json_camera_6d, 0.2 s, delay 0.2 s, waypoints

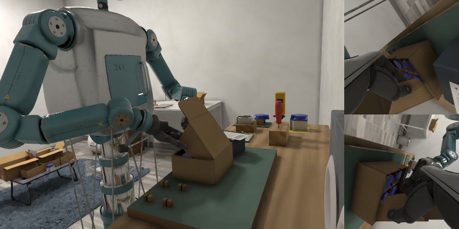R 39 90 712, 88 47 -7, 14 -10 99, 35, tips 15 12 124, 15 80 125, 6 43 72. L 117 60 845, 65 41 -64, 74 -53 41, 0, tips 16 -33 124, 17 -49 125, 6 -45 63. Base. Camera 1139, -8 -98 -18
{"right": {"position": [0.039, 0.090, 0.712], "rotation": [-0.459, 0.875, 0.155, 0.136, -0.103, 0.985], "gripper": 0.035, "thumb": [0.015, 0.012, 0.124], "index": [0.015, 0.080, 0.125], "middle": [0.006, 0.043, 0.072]}, "left": {"position": [0.117, 0.060, 0.845], "rotation": [0.171, 0.747, 0.643, 0.744, -0.526, 0.413], "gripper": 0.000, "thumb": [0.016, -0.033, 0.124], "index": [0.017, -0.049, 0.125], "middle": [0.006, -0.045, 0.063]}, "base": [0.000, 0.000, 0.000]}

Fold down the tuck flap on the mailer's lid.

{"right": {"position": [0.024, 0.081, 0.711], "rotation": [-0.459, 0.875, 0.155, 0.136, -0.103, 0.985], "gripper": 0.034, "thumb": [0.015, 0.013, 0.125], "index": [0.015, 0.080, 0.125], "middle": [0.006, 0.044, 0.074]}, "left": {"position": [0.117, 0.060, 0.845], "rotation": [0.167, 0.744, 0.647, 0.745, -0.525, 0.411], "gripper": 0.000, "thumb": [0.017, -0.044, 0.121], "index": [0.018, -0.040, 0.122], "middle": [0.006, -0.045, 0.063]}, "base": [0.000, 0.000, 0.000]}
